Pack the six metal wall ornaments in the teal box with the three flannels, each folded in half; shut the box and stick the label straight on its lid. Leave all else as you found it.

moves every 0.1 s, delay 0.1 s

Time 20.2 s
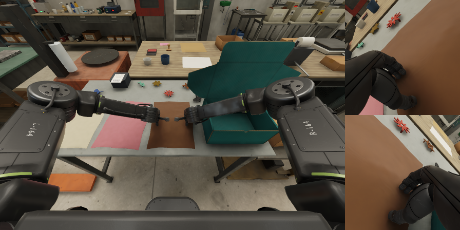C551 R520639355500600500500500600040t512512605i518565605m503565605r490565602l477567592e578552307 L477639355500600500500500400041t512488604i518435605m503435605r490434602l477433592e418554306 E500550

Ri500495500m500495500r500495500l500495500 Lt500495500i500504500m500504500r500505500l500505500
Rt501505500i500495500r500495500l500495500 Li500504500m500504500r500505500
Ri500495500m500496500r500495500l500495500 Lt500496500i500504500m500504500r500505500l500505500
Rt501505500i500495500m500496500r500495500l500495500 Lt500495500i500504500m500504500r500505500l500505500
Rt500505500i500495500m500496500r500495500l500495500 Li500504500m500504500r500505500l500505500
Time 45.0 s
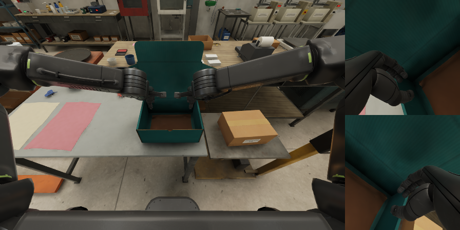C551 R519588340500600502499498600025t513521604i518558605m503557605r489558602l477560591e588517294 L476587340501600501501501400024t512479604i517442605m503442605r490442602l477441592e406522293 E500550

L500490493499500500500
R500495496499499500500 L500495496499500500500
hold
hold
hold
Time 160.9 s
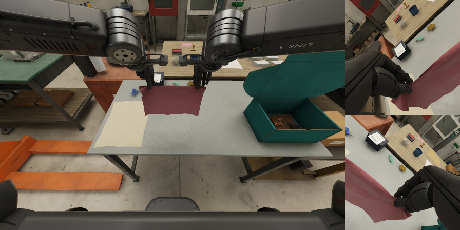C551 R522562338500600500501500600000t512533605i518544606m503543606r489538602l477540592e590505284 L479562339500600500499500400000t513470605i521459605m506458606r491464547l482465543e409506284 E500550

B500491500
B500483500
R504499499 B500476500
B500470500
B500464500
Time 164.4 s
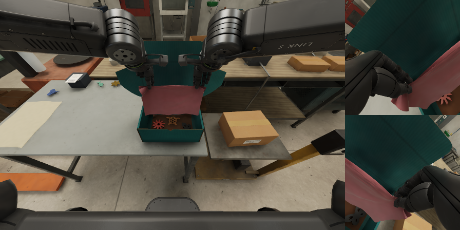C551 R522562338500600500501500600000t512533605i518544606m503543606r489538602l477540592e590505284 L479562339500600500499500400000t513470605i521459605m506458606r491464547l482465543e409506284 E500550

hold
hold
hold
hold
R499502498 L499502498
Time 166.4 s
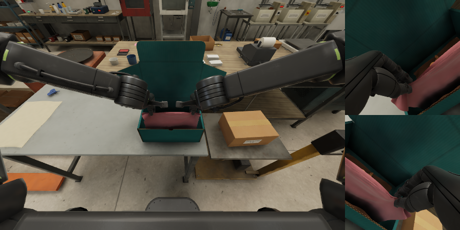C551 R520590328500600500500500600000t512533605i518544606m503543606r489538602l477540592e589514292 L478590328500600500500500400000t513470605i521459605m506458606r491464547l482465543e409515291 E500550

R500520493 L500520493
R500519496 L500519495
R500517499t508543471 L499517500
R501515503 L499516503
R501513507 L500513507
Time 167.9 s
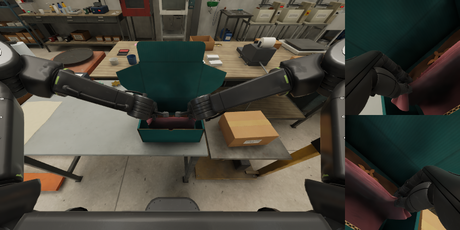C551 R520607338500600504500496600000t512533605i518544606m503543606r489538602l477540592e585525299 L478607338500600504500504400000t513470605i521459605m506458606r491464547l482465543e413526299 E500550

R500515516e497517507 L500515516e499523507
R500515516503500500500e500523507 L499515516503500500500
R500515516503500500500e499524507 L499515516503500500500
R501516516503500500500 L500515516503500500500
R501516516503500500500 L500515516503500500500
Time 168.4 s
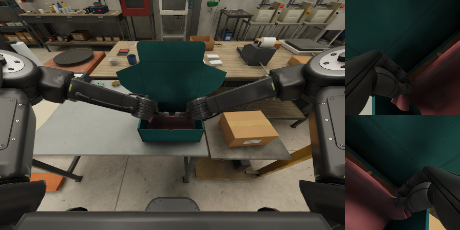C551 R520614345500600507500493600000t512533605i518544606m503543606r489538602l477540592e584533302 L478614345500600507500507400000t513470605i521459605m506458606r491464547l482465543e414534301 E500550

R501516516503500500500 L500515516503500500500
R500515516503500500500 L499515516503500500500
R500515516503500500500 L500516515503500500500e504520505
R501515515503500500500 L500516515503500500500e499524503
R501515515503500500500 L500516515503500500500
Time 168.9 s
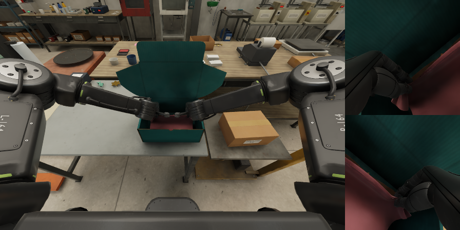C551 R520620351500599510500490599000t512533605i518544606m503543606r489538602l477540592e582538304 L478620351500599510500510401000t513470605i521459605m506458606r491464547l482465543e415539303 E500550

R501516515504500500500 L499515516504500500500
R500516516 L499515516504500500500
R501516515504500500500 L500515516504500500500
R501515515 L500515515
R501515514503500500500 L500515515503500500500
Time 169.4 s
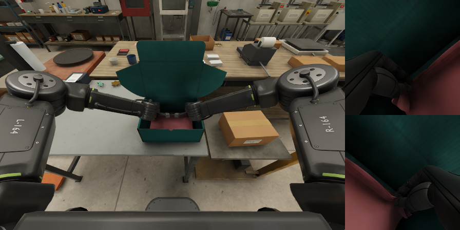C551 R520626358500599514500486599000t512533605i518544606m503543606r489538602l477540592e580543305 L478626358500599514500514401000t513470605i521459605m506458606r491464547l482465543e416546304 E500550

R501515512503500500500 L499515512503500500500
R500514509 L500514510
R500512506 L500512506
R501510504 L500510503
R501508501 L499508501
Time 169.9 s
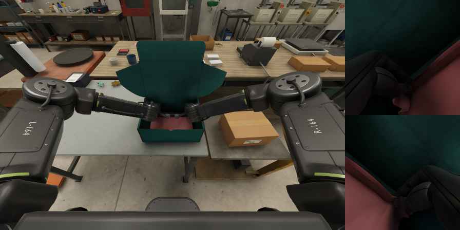C551 R520632362500599517500483599000t512533605i518544606m503543606r489538602l477540592e578549306 L478632362500599517500517401000t513470605i521459605m506458606r491464547l482465543e419552305 E500550

R501505500
hold
R500501499i496474486 L500501499
hold
hold
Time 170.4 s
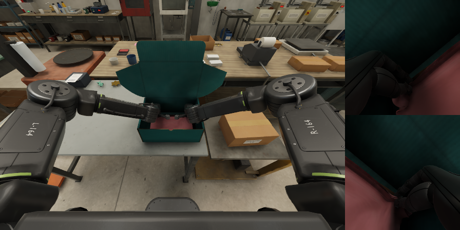C551 R520633362500599517500483599000t512533605i519544606m503543606r489538602l477540592e577550307 L478633363500599517500517401000t513470605i521459605m506458606r491464547l482465543e419553306 E500550

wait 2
R500499500501500500500 L499499500501500500500
R500499501502500500500 L499499501502500500500e503498501
R500499503503500500500 L499499503503500500500e503500501
R501499504504500500500 L500498504504500500500
R501499504504500500500 L500499504504500500500
R501498504504500500500 L500499504504500500500
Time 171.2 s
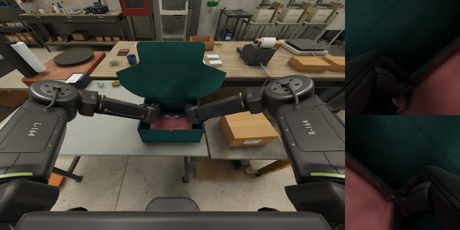C551 R520634363500598519500481598000t512533605i519543606m503543606r489538602l477540592e577551307 L478634364500598519500519402000t513470605i521459605m506458606r491464547l482465543e420554306 E500550

hold
hold
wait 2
Rt508542472 Lt507456472i490521488
Rt505533482i497483492m501492495r500504501l499504501 Lt504466481i494514492m498514490r500500501l500500501
Rt502510494i499498497m501503498r500507500l499508501 Lt501487494i498498499m499499497r500501503l501502504
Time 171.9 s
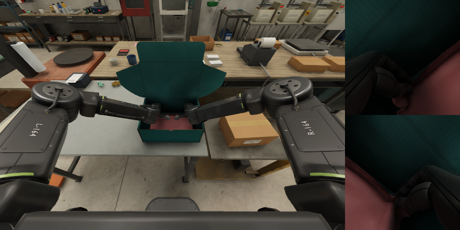C551 R520634365500597523500477597000t512533605i519543606m503543606r489539602l477540592e577552307 L478634365500597523500523403000t513469605i521459605m506458606r491464547l482465543e420555306 E500550

Rt501493499i499509499m501511499r500514500l499515500 Lt500504499i500488501m500489500r500502507
Rt501490500i499512500m501511500r500511500 Lt500508499i501484501m500488500r500501505l501502506
Rt501488501i499512500m500509501r500509500l500506499 Lt500510500i499488499m500489500l500501504
Rt500493501i499506500r500505500l501504499 Lt500506500i499495499m500495500r500500502
Rt500498500i500501500m500501500 Li499501499
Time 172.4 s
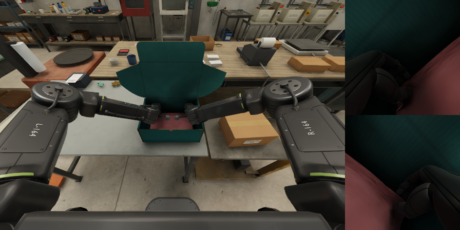C551 R521634365500597523500477597019t513524604i518556605m503555605r489553602l476554592e577552307 L478634365500597523500523403019t513476604i520444605m505445605r491466553l482467549e420555306 E500550

Ri500498500m500499500 Lr500500502
Rt500501500
Lt500499501m500500501
R500500499
hold
L500499499m500501500
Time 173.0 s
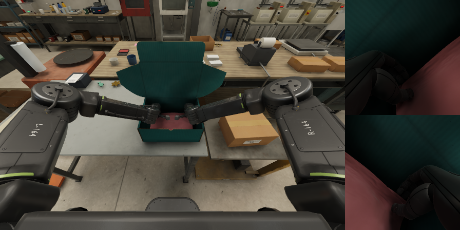C551 R521634365500597523500477597019t513524604i517555605m503555605r489555602l477557591e577552307 L478634365500597523500523403019t513476605i520445605m505444606r491466555l482467550e420555306 E500550

hold
R500499499
R500497499 L500497499
R500495499 L500495498
R500491498499500500500 L500490498499500500500
R500487497 L500486497
R500481496 L500481496498500500500
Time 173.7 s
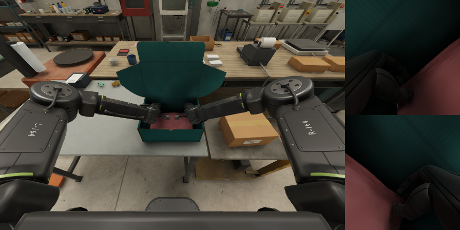C551 R521632365500598522500478598018t513524604i517555605m503555605r489555602l477557591e577550307 L478632365500597522500522403018t513476605i520445605m505445606r491466555l482467550e419553305 E500550

R500477494498500500500 L500477494
R501472492497500500500 L500472492497500500500e495478497
R501468489496500500500 L500468489496500500500e495475497
R500464486495500500500 L501464486495500500500e493470495
R500461483494500500500e505467493 L501461483494500500500
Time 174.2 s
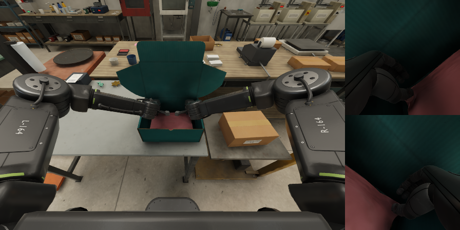C551 R521624363500598520501480598018t513524604i517554605m503555605r489555602l477557591e580544305 L478624363500598519500519402018t513476605i520445605m505445606r491466555l482467550e417547305 E500550

R500459480494500500500e506466491 L500459480494500500500
R500459479494500499500 L500459479494500500500
R499459477494500500500 L500459477494500500500
R499460476494499500500 L500460476494500500500
R500461475494500500500 L500461475494500500500
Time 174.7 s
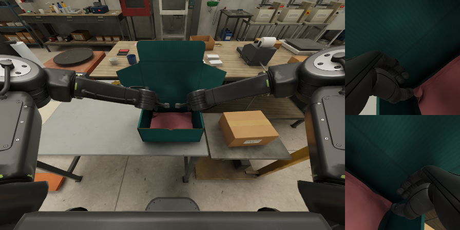C551 R521607355500599511501489599018t513524604i517554605m503555605r489555602l477557591e584529301 L478607355500599511500511401018t513476605i520445605m505445606r491466555l482467550e412533301 E500550

R500461474494500500500 L500462474494500500500e491472487
R500461473494500500500 L500462473494500500500
R500462473494500500500 L500462473494500500500
R500465474495500499500 L500465474495500500500
R500469477496500500500 L500469477495500500500
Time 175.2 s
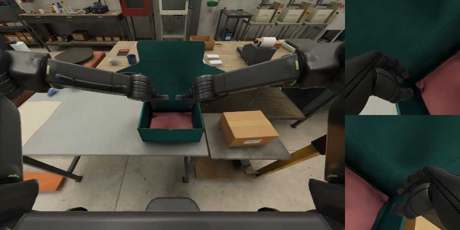C551 R521592345500600504500496600018t513524604i517554605m503555605r489555602l477557591e588519295 L478592345501600504500504400018t513476605i520445605m505445606r491466555l482467550e409524295 E500550

R499476482497500500500 L500476482
R499483487497500500500 L500483487
R500490493 L500489492
hold
hold
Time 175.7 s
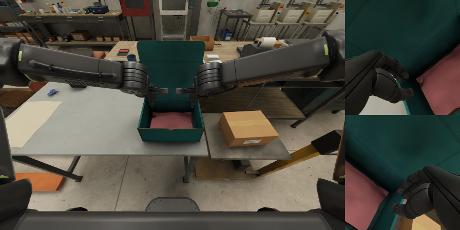C551 R521585339500600500501500600018t513524604i517554605m503555605r489555602l477557591e589516292 L478584339501600500500500400018t513476605i520445605m505445606r491466555l482467550e407520293 E500550

L500499499
hold
R500499498
hold
B500504500
B501511501
B501520501
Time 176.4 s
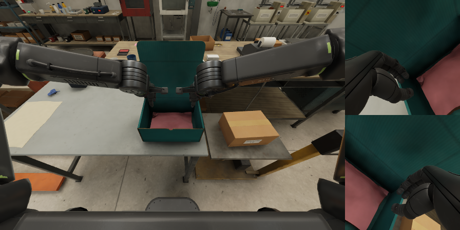C551 R520584339500600500501500600018t513524604i517554605m503555605r489555602l477557591e588515292 L477584339500600500500500400018t513476605i520445605m505445606r491466555l482467550e406520293 E500550

B502529502
B502537503
B503544504
B503550504
B504556504
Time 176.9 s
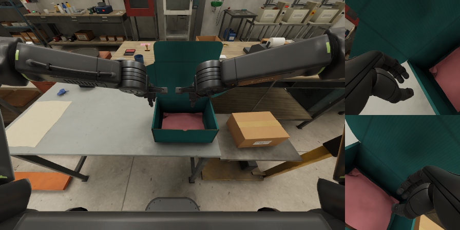C551 R520584339500600500501500600018t513524604i517554605m503555605r489555602l477557591e591515292 L477584339500600500500500400018t513476605i520445605m505445606r491466555l482467550e409520293 E500550

B504561504
B504565505
B504568505
B505570505
B505571505
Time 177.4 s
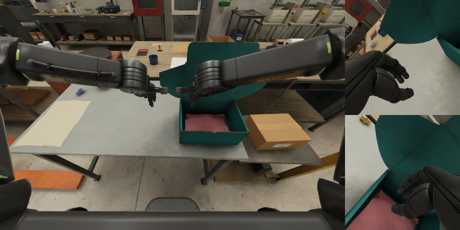C551 R521584339500600500501500600018t513524604i517554605m503555605r489555602l477557591e593515292 L478584339500600500500500400018t513476605i520445605m505445606r491466555l482467550e411520293 E500550

B505572506
B504571506
B504568505
B504565505
B504561505
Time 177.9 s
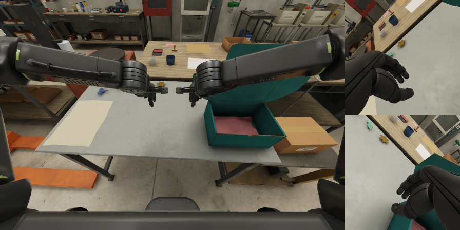C551 R521584339500600500501500600018t513524604i517554605m503555605r489555602l477557591e593515292 L478584339501600500500500400018t513476605i520445605m505445606r491466555l482467550e411520293 E500550

B503556504
B503550503
B503544503
B503537503
B502528503
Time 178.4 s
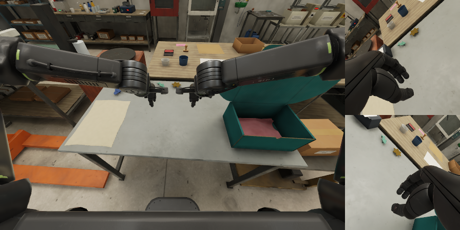C551 R521584339500600500501500600018t513524604i517554605m503555605r489555602l477557591e590515292 L478584339501600500500500400018t513476605i520445605m505445606r491466555l482467550e408520293 E500550

B501520502
B501512501
B502506500
B507506503
B517513507
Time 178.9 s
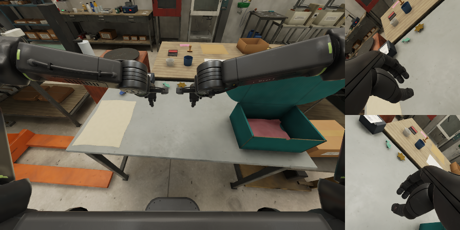C551 R521584339500600500501500600018t513524604i517554605m503555605r489555602l477557591e589516293 L478584339500600501500501400018t513476605i520445605m505445606r491466555l482467550e407520294 E500550

L498500501499500500500 B528523511
B537531515
B543537518
B548541520
B551543521
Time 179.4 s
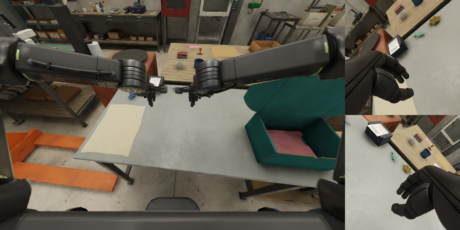C551 R520584339500600500501500600018t513524604i517554605m503555605r489555602l477557591e591516289 L477584340500600499500499400018t513476605i520445605m505445606r491466555l482467550e410520291 E500550

B551543521
B549541520
B545538518
B539533516
B530526513
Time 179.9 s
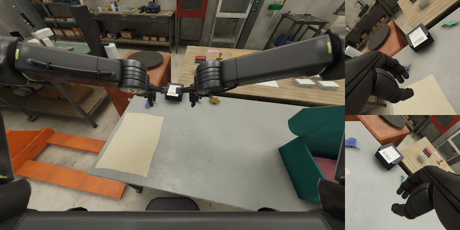C551 R521584338500600500501500600018t513524604i517554605m503555605r489555602l477557591e590515291 L478584339501600499500499400018t513476605i520445605m505445606r491466555l482467550e408520292 E500550

B521517509
L504498496 B511509505
hold
hold
hold
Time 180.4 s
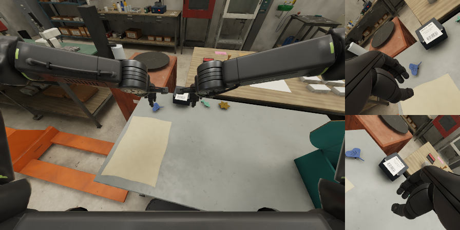C551 R521584338500600500501500600018t513524604i517554605m503555605r489555602l477557591e590515291 L478584338500600500500500400018t513476605i520445605m505445606r491466555l482467550e408520292 E500550

hold
hold
Ri500501500
Rt500495501i501507502m500503501r500498499
Rt500484502i501518502m500513502r501487492l501493498
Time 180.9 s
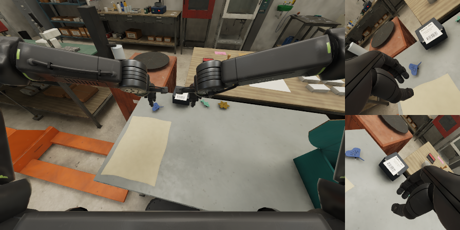C551 R521584339500600500501500600019t513524604i518555605m503555605r489555602l477557591e589515292 L478584339500600499500499400018t513476605i520445605m505445606r491466555l482467550e408520292 E500550

Rt500473500i502525500m501525501r502478475l505480487
Rt500471498i502524498m502530499r502480464l506476471
Ri501517497m502522498r501492465l503484463
Ri501510498m501512498l501495475
Rr500501493l500502489
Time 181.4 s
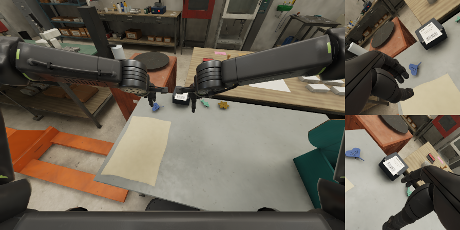C551 R521584339500600500501500600081t513492604i520586605m505587606r491532561l482531557e589515292 L478584339500600500500500400018t513476605i520445605m505445606r491466555l482467550e407520293 E500550

Rr500500498l501500498
Rr500500498l500500498
R501500499t500501501i500498501m500498500 Lt500504500i500497501m500497500
R503501501l500501498 L500501501500499500500t500509500i500491501m500491500
R508504504500501500500r500501499 L499503504500498500500t500514499i500486500m500486499
R514507509 L499507508500496500500t500517500i500483500m500483500
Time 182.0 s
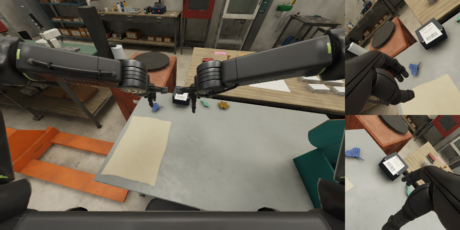C551 R521585339500600500501500600081t513491603i520588605m505588605r491533556l482533550e590516292 L478584340500600499501499400034t513483605i520437606m505437606r491466555l482467550e408520293 E500550

R521511514500502500500 L499511512500495500500t500518500i500482500m500483500
R527514518500503500500 L499515516500493500500t500519500i500482500m500482500
R532517521500504500500 L498517519501492500500t500514499i500489500m500486500
R534518523501504500500 L498518520501492500500i500493499
R535518523501504500500 L498518520501492500500t500503499
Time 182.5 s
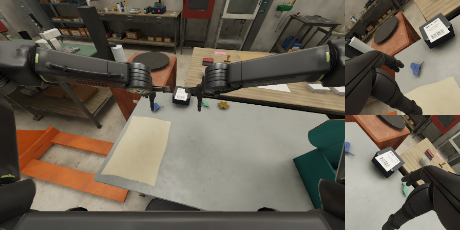C551 R530589346500600499504501600081t513491604i520588605m505588605r491534555l482533550e594520291 L477589345501600499508499400080t513507604i520414606m505414606r491466555l482467550e410523296 E500550

R535518523501504500500 L498518521501491500500
R535518523500504500500e514520498 L498518521500491500500
R536519524500504500500e514523498 L497519521500491500500
R536519524500504499500e512523499 L497519521500491500500
R536519524e510521499 L497519521501491501500
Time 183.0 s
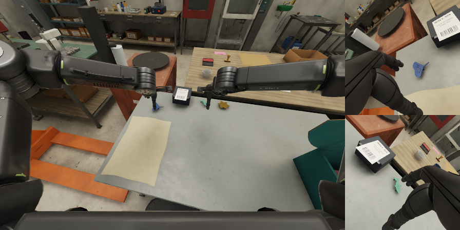C551 R543597355500600499509501600081t513491604i520588605m505588605r491534555l482533550e600527290 L476597354501600499520499402081t513509604i520413605m505412606r491466555l482467550e414527300 E500550

R535519523501504499500e506515500 L497518521501491501500
R535518523501504500500 L497518520501491500500
R534518523501504500500 L497518520501491500500
R534518524501504500500e505522502 L497519521501491500500e517513509
R534519523e504522502 L498519521501492500500
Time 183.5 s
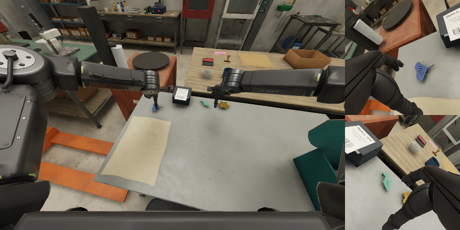C551 R557604365500600500514500599081t513491604i520588605m505588605r491534555l482533550e603533289 L475604362500600500532500405081t513509604i520413605m505412606r491466555l482467550e420532304 E500550

R533520523501504500500e502521503 L498520521500492500500
R531521521e498518506 L498520521500492500500
R527521520500503500500 L497521520500492500500
R525521520500503499500 L497522520501493500500
R524522519500503499500 L497523520501493500500
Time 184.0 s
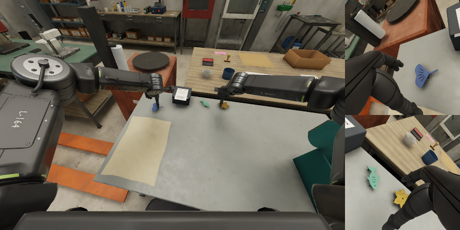C551 R569613374499600500518500598081t513491604i520588605m505588605r491534555l482533550e603540290 L475612371500600499542499409081t513509604i520413605m505412606r491466555l482467550e426538307 E500550

R524523519501503499500 L498523521501493500500
R523523519501503500500 L498523521501493500500
R523523519501503500500 L498523521501493500500
R523523518501503500500 L498523520501493500500
R523522518501503500500 L498523519500493500500
